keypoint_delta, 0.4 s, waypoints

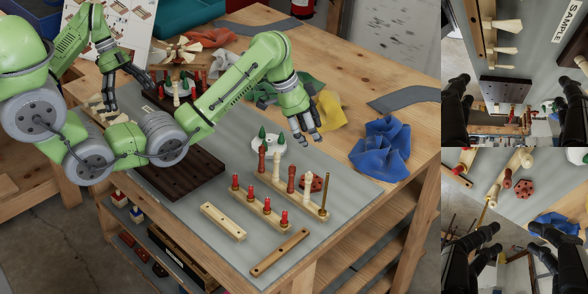R 203 799 1004, 43 90 -3, 10 -1 99, 40, tips 19 -28 146, 18 28 147, -18 28 146, -18 -28 146. L -290 877 1290, 37 87 -33, 67 0 74, 126, tips 18 74 147, 18 -74 147, -18 -74 147, -18 74 147. Base. Camera 1885, -2 64 77, 100 2 0

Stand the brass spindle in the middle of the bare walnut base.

R549542423479505484497506490t500500500i500499500m500500500r500501500 L500500500t500500500r500500500 B500500500
